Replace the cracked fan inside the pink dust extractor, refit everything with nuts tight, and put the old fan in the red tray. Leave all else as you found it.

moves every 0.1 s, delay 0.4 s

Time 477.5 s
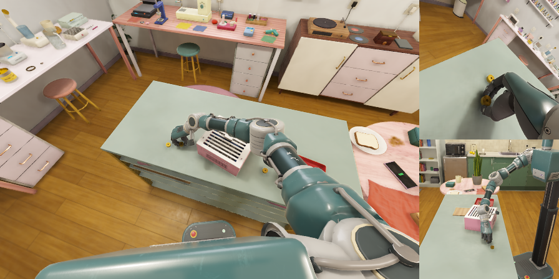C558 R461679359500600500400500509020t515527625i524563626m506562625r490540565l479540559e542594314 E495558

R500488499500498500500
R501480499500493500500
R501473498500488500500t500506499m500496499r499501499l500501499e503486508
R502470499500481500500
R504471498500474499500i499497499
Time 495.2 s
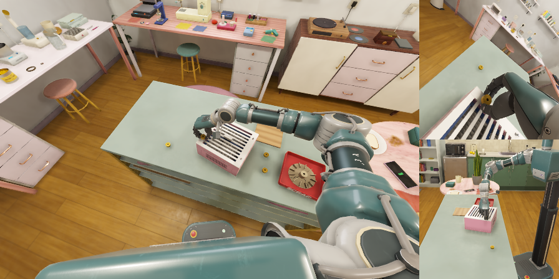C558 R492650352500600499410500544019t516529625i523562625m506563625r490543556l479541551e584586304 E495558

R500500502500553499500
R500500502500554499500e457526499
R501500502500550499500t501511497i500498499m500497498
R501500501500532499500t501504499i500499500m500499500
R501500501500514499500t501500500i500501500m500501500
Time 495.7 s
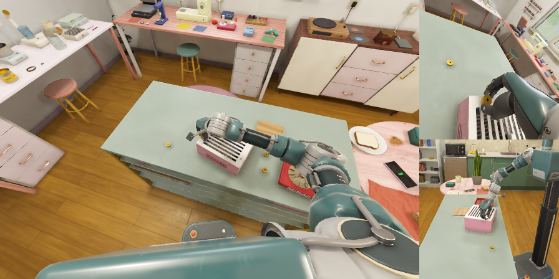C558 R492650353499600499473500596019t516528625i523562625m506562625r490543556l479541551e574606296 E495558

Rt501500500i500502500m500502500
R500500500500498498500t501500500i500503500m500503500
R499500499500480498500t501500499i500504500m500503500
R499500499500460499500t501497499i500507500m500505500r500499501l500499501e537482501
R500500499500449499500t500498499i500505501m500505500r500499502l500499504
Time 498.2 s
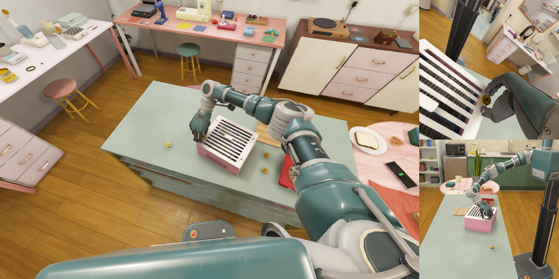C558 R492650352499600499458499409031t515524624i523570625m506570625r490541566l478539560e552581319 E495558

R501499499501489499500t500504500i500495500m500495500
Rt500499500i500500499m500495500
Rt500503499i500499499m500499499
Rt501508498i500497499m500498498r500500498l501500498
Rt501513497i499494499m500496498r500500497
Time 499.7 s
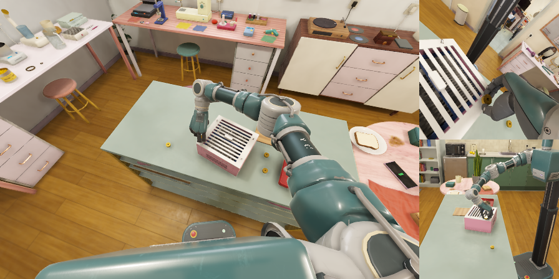C558 R493650352500600500462500407019t515530624i524563625m506564625r490540559l479539554e554580319 E495558

R498500500500551501500
R498500500500545501500e529492488
R499500500500539501500
R498500500500537501500e515501490
R498500500499537501500e510521483
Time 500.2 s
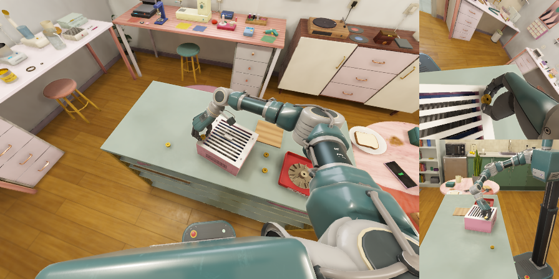C558 R492650352501600500402501479019t516529624i524563625m506563625r490542557l478541552e577581311 E495558

R498500500499537501500e504538477
R499500500500540500500e496547474
R499500501500547500500
R500500501500552500500
R500500501500554500500
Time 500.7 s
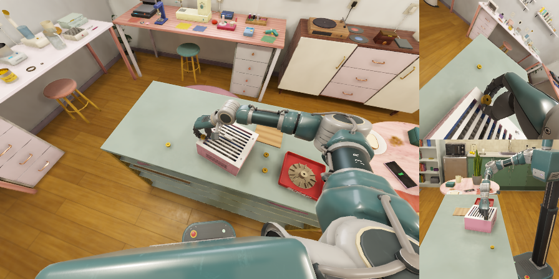C558 R492651352500600499412500548019t515529624i524562625m506563625r490542557l478541552e584587304 E495558

R500500502500554499500
R500500501499554499500
R500500501500544499500t501507498i500498499m500499499e460518501
R500500500500524499500t501501500i500501500m500501500
R500500500500509499500t502500500i500502500
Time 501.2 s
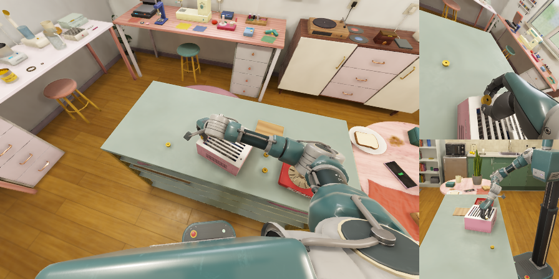C558 R492651353499600500481500598019t515528625i523562625m506562625r490542557l478541552e572606296 E495558

Rt502500500i500503500m500502500
R500500499499492499500t502500499i500503500m500503500
R499500499499471499500t501499499i500503500m500503500
R499499499500454499500t501498500i500505501m500505501r500500502l500499502e542479501
R500499498501448499500r500499504l500499504
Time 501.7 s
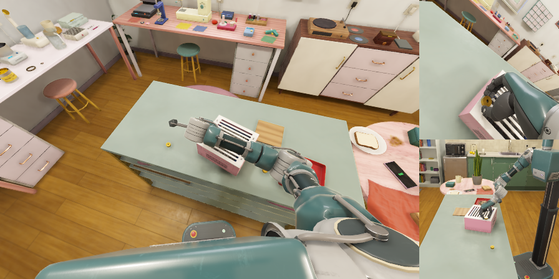C558 R493650353499600501532499595023t513525625i523563625m506563625r490542557l478541552e562611296 E495558

R500499498501448500500i500503500m500503500r500499503l500499503
R499500498500448500500t500501500r500499506l501498503
R498500498500450500500i500501500l501499504e521463514
R498499499500455500500r500500505
R500499499500460500500t500501500r500500502
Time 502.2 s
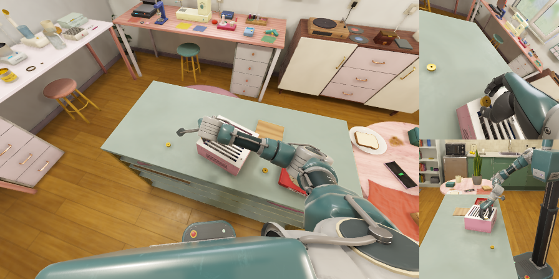C558 R492650353501600500467500594032t515522625i523569625m506569626r490541560l478540554e579601297 E495558

R500500499500462500500r500500501l500500501
R499499499500462500500
R498499498500460500500
R498499498500455500500
R499499498500451500500
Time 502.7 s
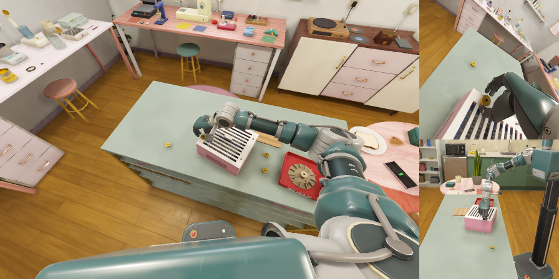C558 R492651352501600500408501539032t515523625i523570625m506570625r490540566l479539559e583587304 E495558

R498499498500448500500
R499499498500447500500
R499500498500447499500
R500500497501447499500e448486519
R500500498501447499500
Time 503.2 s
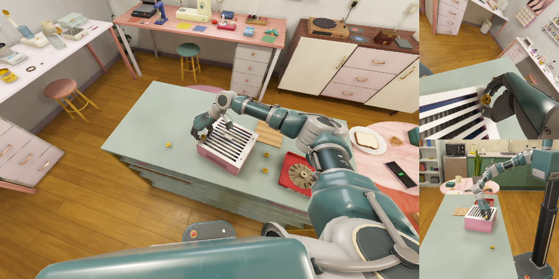C558 R492650352500600500405500469031t515523625i523570625m506570625r490540566l478539559e573586310 E495558

R501500499501447499500t500503500i500498500m500498500
R500500498501447499500t500506500i500495500m500495500e456488507
R501500499501449499500
R501500499501466498500t500505500i500495500m500495500
R500500499500486499500t499500500i500495500m500495500
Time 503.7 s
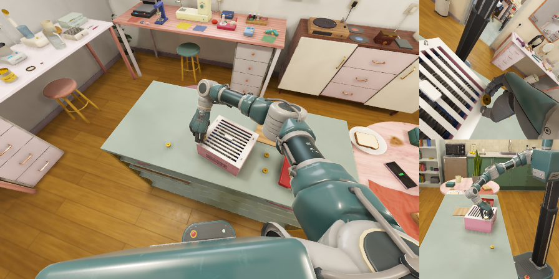C558 R493650352499600500472500404031t515523625i523570625m506570625r490540566l478539559e548582319 E495558

Ri500499500m500495500
Rt500506498i500498499m500499499
Rt501511497i499496498m500498498r500500498l501500499
Rt501512497i499495499m500497498r500500497l501501497
R500500499501502499500t501509498
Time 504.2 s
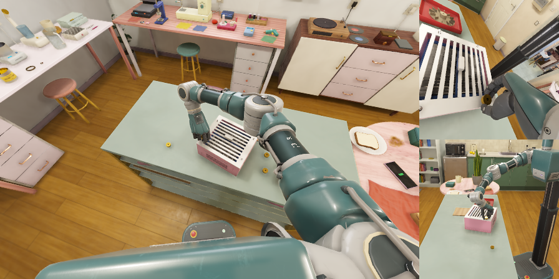C558 R493650352500600499540500408021t515528625i524564626m506564625r490540566l478539559e535578321 E495558

R500500498501519500500r500500497l501500497
R499500498500539500500r500500497l500500498
R500500498499550500500t502509498i499495498l500500498e530508497
R499500498500553500500t503511497i499494498m499495498r500501497l500501498
R499500498500553501500t503512497l500501498
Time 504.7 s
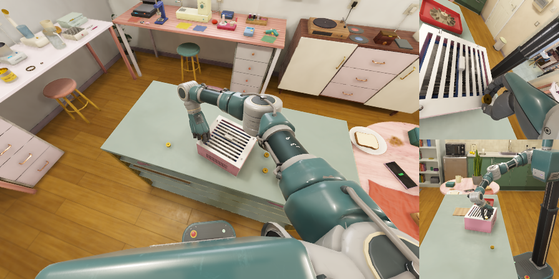C558 R493650352500600500539500408019t515530624i524564626m506564625r490541563l479540557e535578321 E495558

R499500498500552501500r500501497l500501498e549510487
R498500499500552501500l500501498
R498500499500553501500
R498500499500553501500r500501499e546503480
R498500499500552501500
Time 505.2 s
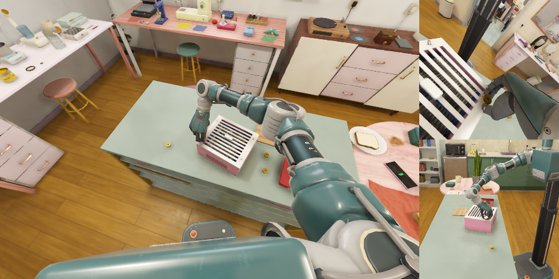C558 R493650352500600500448500414018t514530624i523564625m506563625r490541559l478541553e558583317 E495558

R498500499500547501500
R498500499500543501500
R498500499499541501500e516512483
R498499499499541502500e508532476
R498499500500542501500e499546470
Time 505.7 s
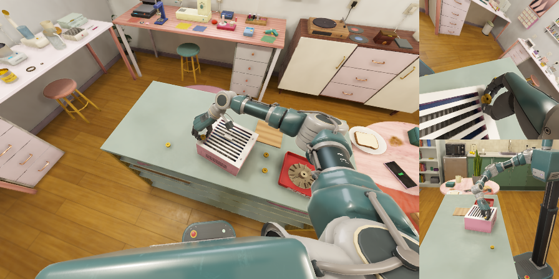C558 R492651352501600500400501493018t515530624i524564625m506562624r490542557l478542551e579584308 E495558

R498500500500545500500t503512497m500498500r500501499e490544473
R499500501500549500500
R499500501500551500500
R499500501500552500500
R499500501500553500500
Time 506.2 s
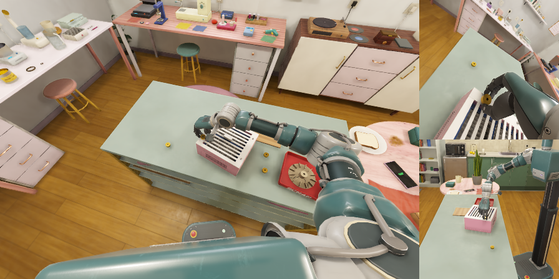C558 R492651352500600499418500557018t515529624i523563625m506562624r490542557l478542551e583595299 E495558

R499500501499553499500t503512497e452522500
R499500501499539499500t502506499i500498500m500499500
R499499501500519499500t501500500i500501500m500501500
R500500500500506499500t501500500i500502500
Rt502500500i500503500m500502500
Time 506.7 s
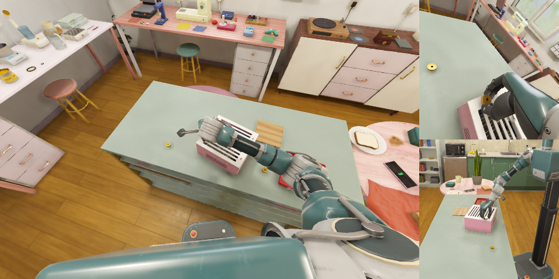C558 R492651353499600500505500600018t514528625i523562625m506561625r490543556l478542551e563615292 E495558

R500500499499486499500t502500499i500503500m500503500
R499500499500465499500t502498499i500505500m500505500
R500499499500451499500t501498499m500506500r500498504l501498502e545478503
R500498499500447499500i500503500r500499503l501497503
R499499498500447500500r500498506l500498505
